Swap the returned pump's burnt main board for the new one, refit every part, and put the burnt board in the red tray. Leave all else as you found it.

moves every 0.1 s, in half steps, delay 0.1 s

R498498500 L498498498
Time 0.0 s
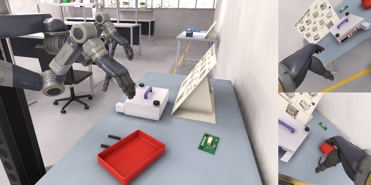C524 R482570409500600500593500464096t515488623i521606624m504606625r487607622l472604602e407574436 L474565518500600500407500536096t515512623i521394624m504394625r487393622l472396602e411574552

R498496500 L498494498
R496486498e500488500 L496486500e500488500
R496474498e500474500 L496474500e498476498
R496462500e498462500 L496462498e498464498
R496454500e500456500 L496452498e500456500
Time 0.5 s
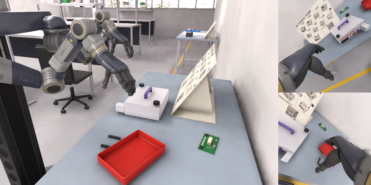C524 R482565409500600500593500464096t515488623i521606624m504606625r487607622l472604602e407569437 L474559518500600500407500536096t515512623i521394624m504394625r487393622l472396602e411569552

R498446498e504450500 L498444500e504448502
R498446498e504450500 L498446500e506450502
R498454500e502456500 L498454498e502456500
R498458500e500458500 L496458498e500460500
R496458498e500458500 L496458498e500460500
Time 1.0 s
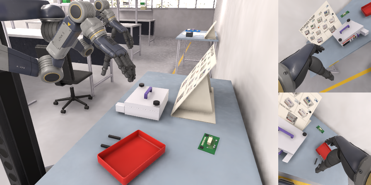C524 R482552409500600500593500464096t515488623i521606624m504606625r487607622l472604602e408556437 L474546518500600500407500536096t515512623i521394624m504394625r487393622l472396602e412556553

R496456498e500458500 L496456500e502460498
R496456498e500458500 L498456500e500460500
R498458498e500458500 L498458498e498458500
R498456500e500458500 L496456498e500458500
R496456500e500458500 L496456498e502460498
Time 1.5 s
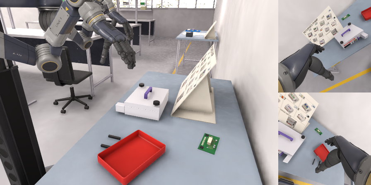C524 R482540409500600500593500464096t515488623i521606624m504606625r487607622l472604602e408544437 L474534518500600500407500536096t515512623i521394624m504394625r487393622l472396602e412544553

R496458498e500458500 L496458498e498460500
R496458498e500458500 L496458500e498458500
R498458500e500460500 L498458500e498458500
R498464500e496464500 L498464498e498466498
R498478498e494474500 L496476498e496476496
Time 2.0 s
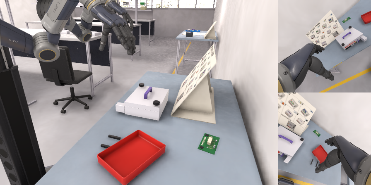C524 R482529409500600500593500464096t515488623i521606624m504606625r487607622l472604602e408533436 L474524518500600500407500536096t515512623i521394624m504394625r487393622l472396602e411533553

R496490498 L496488498
hold
hold
hold
hold
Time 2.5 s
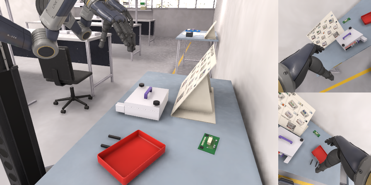C524 R482528409500600500593500464096t515488623i521606624m504606625r487607622l472604602e407532436 L474523518500600500407500536096t515512623i521394624m504394625r487393622l472396602e411532552

hold
Lr500501500
Li501500500m501500500r500518501l500505503
Li502500500r501547490l503533506
Lm502500500r502563461l507560489
Li502500500r502546449l507559461
Lr501520456l502532454
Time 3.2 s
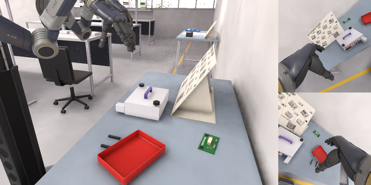C524 R482528409500600500593500464096t515488623i521606624m504606625r487607622l472604602e407532436 L474522518500600500407500536096t515512623i523394624m506394625r489457588l478454593e411532552

Ll501507468
Lr501501493l501499490
Lr501500498l501500498
Rr500499500 Lr501500499l501500498
Ri501500500m501500500r500482501l500495503 Lr500500499
Ri502500500r501452490l503467506
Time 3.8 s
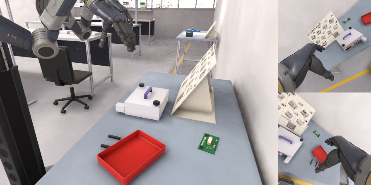C524 R482528409500600500593500464096t515488623i521606624m504606625r487606622l472604602e407532436 L474522518500600500407500536096t515512623i524395624m506394625r490460567l479461561e411532552

Rm502500500r502437461l507440489 Ll500500499
Ri502500500r502454449l507441461
Rr502480458l502468454
Rr501497482l501493468
Rl501501490
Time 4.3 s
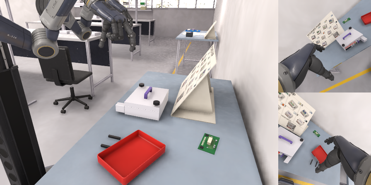C524 R482528409500600500593500464096t515488623i524605624m506606625r490540572l478538567e407532436 L474522518500600500407500536096t515512623i524395624m506394625r490460566l479461560e411532552

Rr500500495l501500495
R498500498500502500500
R503502492502508498500r500500498l500500498e505508488
R507504485502514496500r500500499e512518473
R512510477502522496500e517526461
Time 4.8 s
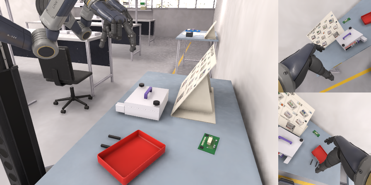C524 R483529408501600501592500460096t515488623i524605624m506606625r490540567l479539560e408534434 L474522518500600500407500536096t515512623i524395624m506394625r490460566l479461560e411532552

R514520471504530496500e518532449
R515532467504536496500e519538437
R513546461504542496500e516544427
R510560455504546498500e511546421
R502574450504548500500e503546416
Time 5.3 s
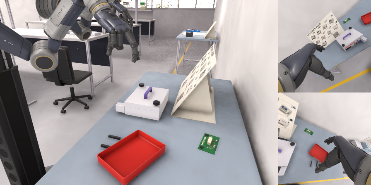C524 R487538400504600503574499432096t515488623i524605624m506606625r490540566l479539560e412545416 L474522518500600500407500536096t515512623i524395624m506394625r490460566l479461560e411532552

R494588445504550502500e493544415
R485596443502552502500e487542421
R475598444500550502500e480538426
R466596447500546504500e475534436
R462588453500542504500e476526446
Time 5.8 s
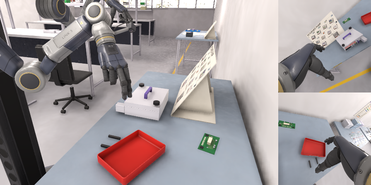C524 R484563385503600502535501406096t515488623i524605624m506606625r490540566l479539560e408556395 L474522517500600500407500536096t515512623i524395624m506394625r490460566l479461560e411532552

R463574461498536504500e477522458
R468556469498526504500e483516468
R476538480500518502500e488508481
R487518489500510502500e495502492
R494504496
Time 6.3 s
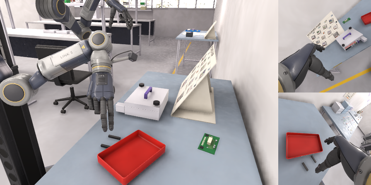C524 R476579377500600500510500400096t515488623i524605624m506606625r490540566l479539560e403560388 L474522517500600500407500536096t515512623i524395624m506394625r490460566l479461560e411532552

hold
hold
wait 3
R496498498
R494498498
hold
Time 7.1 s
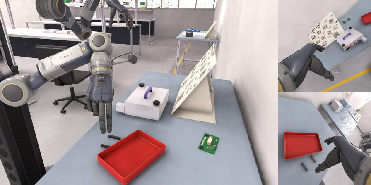C524 R476579376499600500509500400096t515488623i524605624m506606625r490540566l479539560e403560388 L474522518500600500407500536096t515512623i524395624m506394625r490460566l479461560e411532552

hold
R498498500
hold
L496500500
L496504502500500502500
L494510501500500504500
L490518501500500506500
L488524503500500506500e482510499
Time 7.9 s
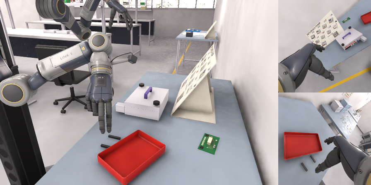C524 R476579376499600500509500400096t515488623i524605624m506606625r490540566l479539560e403560388 L474524518497600500407498536096t515512623i524395624m506394625r490460566l479461560e410533552

L484530505499502508500e478510498
L482536504499502512500e476510498
L478544502497502514500e474514494
L476548502495502516500e471518492
L472552500495504516500e467520489
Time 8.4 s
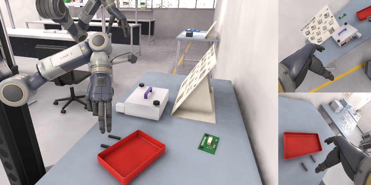C524 R476579376500600500509500400096t515488623i524605624m506606625r490540566l479539560e403560388 L469535519487599498408489538096t515512623i524395624m506394625r490460566l479461560e403537551

L466558497495504518500e465522487
L462562495492504519500e461524487
L459564491490506519500e459524483
L455566484488508519500e458524478
L452566478486508519500e458526476
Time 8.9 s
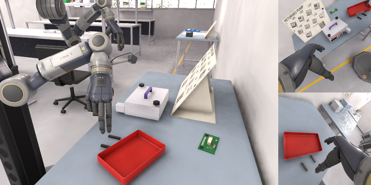C524 R476579376499600500509500400096t515488623i524605624m506606625r490540566l479539560e403560388 L459552518470595491413476543096t515512623i524395624m506394625r490460566l479461560e391544546

L450566470484510519500e458528472
L449564464483510517500e459528466
L447562456479512516500e459528462
L446558445477512514500e461528459
L449552438475514512500e464528455
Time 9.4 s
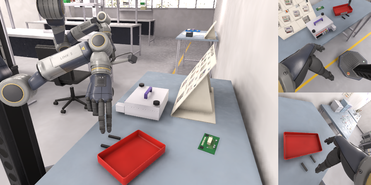C524 R476579376500600500509500400096t515488623i524605624m506606625r490540566l479539560e403560388 L445569507453586479423471557096t515512623i524395624m506394625r490460566l479461560e380552536

L452546430471516510500e468530451
L454540420469516507500e472530448
L459532412468516503500
L465522409466516499500
L472512405466518497500e489530441
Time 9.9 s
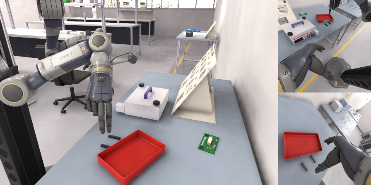C524 R476579376499600500509500400096t515488623i524605624m506606625r490540566l479539560e403560388 L433580486443574464434485574096t515512623i524395624m506394625r490460566l479461560e372559521

L478502402464518493500e497530436
L484492400465518489500e501528436
L492482401465518483500e507526436
L498474404464518479500e515526437
L504466408466518475500e523524440
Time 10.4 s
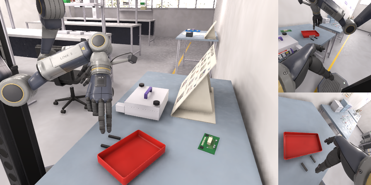C524 R476579376499600500509500400096t515488623i524605624m506606625r490540566l479539560e403560388 L429579458443566451449518584096t515512623i524395624m506394625r490460566l479461560e373567504

L509460412468518473500e531522444
L515454419468518469500e538520449
L516452427471518467500e542518455
L517450435473518464500e547514460
L517450441477518462500e551512466
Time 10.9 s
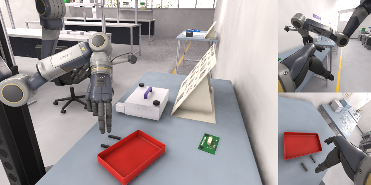C524 R476579376500600500509500400096t515488623i524605624m506606625r490540566l479539560e403560388 L433567436451565442475553581096t515512623i524395624m506394625r490460566l479461560e383572491

L516450449479518462500e556510475
L516454457483518460500
L515458463485518459500
L515464469489518459500e561502495
L514470477491516461500e562498507
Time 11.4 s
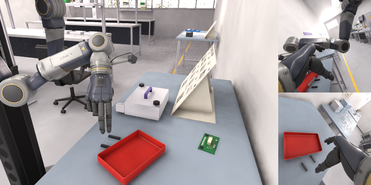C524 R476579376500600500509500400096t515488623i524605624m506606625r490540566l479539560e403560388 L439555423466571438512568572096t515512623i524395624m506394625r490460566l479461560e399574486

L513476485495518459500e563496515
L509484489499518462500e561494519
L506492495501518464500e556490523
L506498499505518466500e552488528
L506504504507516468500e550486532
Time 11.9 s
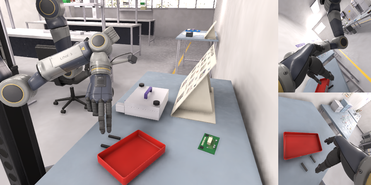C524 R476579376500600500509500400096t515488623i524605624m506606625r490540566l479539560e403560388 L443551420483579441547559566096t515512623i524395624m506394625r490460566l479461560e415572492

L505512508508516473500e545486538
L503518514510516475500e541482542
L503522518512516477500e537480543
L502526522514514479500e533478543
L502528524514514481500e528478544
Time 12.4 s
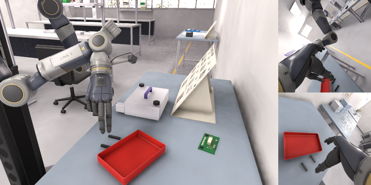C524 R476579376500600500509500400096t515488623i524605624m506606625r490540566l479539560e403560388 L445556424495587451569538562096t515512623i524395624m506394625r490460566l479461560e424567503

L502530528515514483500e524476544
L500532530515512487500e520476544
L499532532515512489500e517478542
L497532534515512491500e513478539
L495530534515510493500e509478537
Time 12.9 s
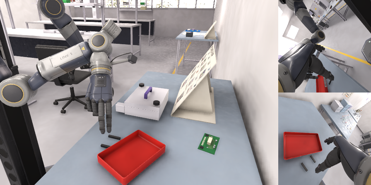C524 R476579376499600500509500400096t515488623i524605624m506606625r490540566l479539560e403560388 L446565433502593464580520557096t515512623i524395624m506394625r490460566l479461560e429561514

L495528532512508495500e507478535
L495526532512508495500e507480533
L494524530512508497500e506482529
L494522526510506499500e504484524
L494520524508506499500e502484522
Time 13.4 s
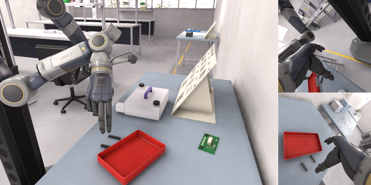C524 R476579376499600500509500400096t515488623i524605624m506606625r490540566l479539560e403560388 L446573442504597474585511552096t515512623i524395624m506394625r490460566l479461560e429556523

L492516521508504499500e501488518
L493512517506502500500e501490514
L495508512504502500500e501492510
L497506508504502500500e501494506
L498502504e502496502
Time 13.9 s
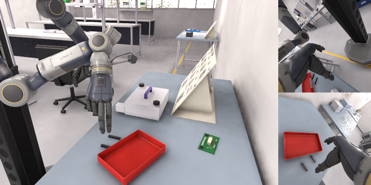C524 R476579376500600500509500400096t515488623i524605624m506606625r490540566l479539560e403560388 L445577447503598479586508550096t515512623i524395624m506394625r490460566l479461560e429554526

L496500502e502498502
hold
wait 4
L496498498
hold
hold
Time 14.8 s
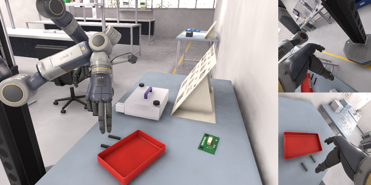C524 R476579376500600500509500400096t515488623i524605624m506606625r490540566l479539560e403560388 L444577447503598480587508550096t515512623i524395624m506394625r490460566l479461560e429554527

Rt500501500i500499500m500499500 L500500496500502498500t500499500i500501500m500501500
R496500498500500498500t500509501i500488501m500491500 L528502482506510499500t500491501i500512501m500509500
Rt500512501i500485501m500488500 L557502467512518499500t500489501i500515501m500512500
Rt500515501i500486500m500488500 L572502456514520499500t500485501i500514500m500512500
R500500498t500512500i500489500m500488500 L572504454512520499500t500488500i500512500m500512500
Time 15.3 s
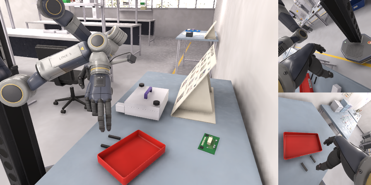C524 R476579376500600500509500400079t515500624i524591625m506595625r490540566l479539560e403560388 L455578442501599487592504540079t515501624i524409625m506405625r490460566l479461560e445548519

Rt500511500i500488500m500488500 L570504454512522499500t500488500i500512500m500512500
Rt500514500i500487500m500488500 L570502456512522499500t500486500i500513500m500512500e577444424
Rt500513500i500490500m500488500 L568500459512520497500t500487500i500506500m500512500e565442421
Rt500505500i500495500m500493500 L561500463510518497500t500495500i500505500m500506500e549450422
Rt500502500i500498500m500495500 L538502475506512499500t500498500i500503500m500505500
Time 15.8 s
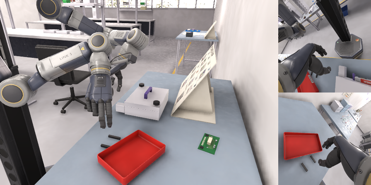C524 R476579376500600500509500400044t515517624i524575625m506578625r490540566l479539560e403560388 L474579431500600499598500522045t515483624i524423625m506422625r490460566l479461560e464534498

Rt500498500m500499500 L515500489t500502500i500501500m500501500
Rt501511498i499494499m500494498r500501499l500501499 Lt501487498i499506499m500507498r500500498l500499498
Rt500502500i500499500m500498500r500501500l500501500 L496498502500500498500t500498500i500501500m500502500r500500499l500500499
Rt500512498i499494499m500494499r500500499l500500499 Lt501488498i499507499m500506499
Rt499497501i500503501m500501501r500500501l500500501 Lt499504501i500498501m500499501r500500501
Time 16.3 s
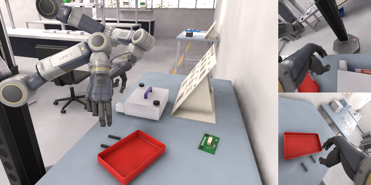C524 R476579376500600500509500400036t515522624i523572625m506573625r490540566l478539559e403560388 L476579429500600499598500520035t516478624i523428625m506427625r490460565l478461559e465532495

hold
hold
hold
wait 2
Rr500500499 B501501501
B506504510
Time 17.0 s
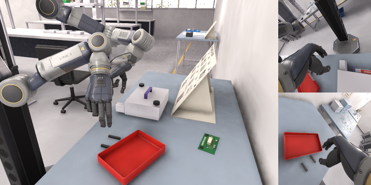C524 R476579376500600500509500400040t515519625i523574626m506574625r490540567l478539560e403560388 L476579429500600500598500520040t515481625i523426626m506426625r490460566l478461559e465532496

B515512526
B524520543
B531527555
B535530562
L501500506 B536530563
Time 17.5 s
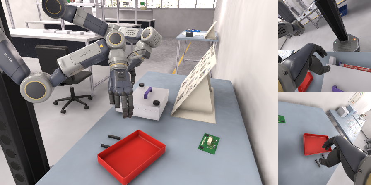C524 R498580398500600501523501403040t515519625i523574626m506574625r490540566l478539560e428560402 L491579450501600500594499533040t515481625i523426626m506426625r490460566l478461559e471532518

B532526557
B524521544
B515513527
hold
hold
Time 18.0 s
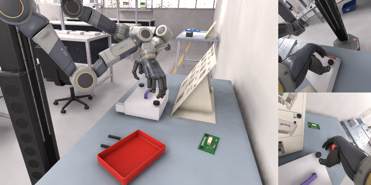C524 R521579428500600500539500408040t515519625i523574626m506574625r490540566l478539560e447560416 L505579479500600499587500549040t515481625i523426626m506426625r490460566l478461559e474532538

hold
hold
hold
hold
hold
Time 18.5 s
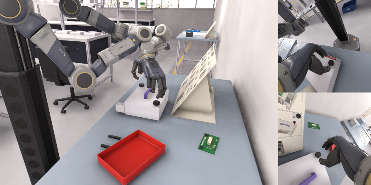C524 R520579427500600500538500408040t515519625i523574626m506574625r490540566l478539560e447560416 L505579478501600500588500548040t515481625i523426626m506426625r490460566l478461559e474532537

hold
hold
hold
E496500
E476502
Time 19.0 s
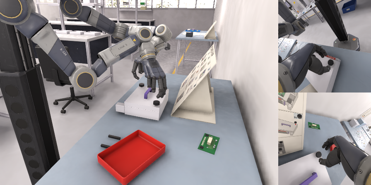C524 R520579427500600500539500408040t515519625i523574626m506574625r490540566l478539560e447560416 L505579478501600500588500548040t515481625i523426626m506426625r490460566l478461559e474532538

E445504
E415506
E398506
E403506
E427504
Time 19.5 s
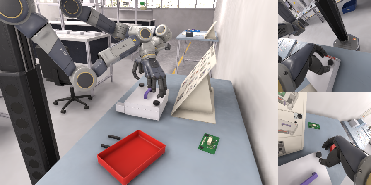C524 R520579427500600500539500408040t515519625i523574626m506574625r490540566l478539560e447560416 L505579478501600500588500548040t515481625i523426626m506426625r490460566l478461559e474532538

hold
hold
hold
hold
hold
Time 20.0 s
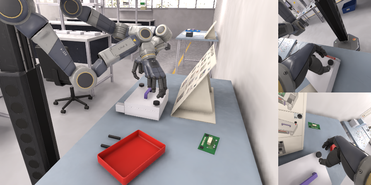C524 R520579427500600500539500408040t515519625i523574626m506574625r490540566l478539560e447560416 L505579478501600500588500548040t515481625i523426626m506426625r490460566l478461559e474532538

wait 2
R497522496t501504500i500497500m500499500l501500499 L497522496t500498500i500502500m500501500
R497544492500498500500t501510498i500494499m500496499r500500499l501500498 L497544494
R497540492t501504499i500497499m500498499r499500500l500500499 L497542496500498502500
R499524496t500499500i500501500m500499500r500500501 L498526498m500501500
R498518500r500500501l500500501 L498518498
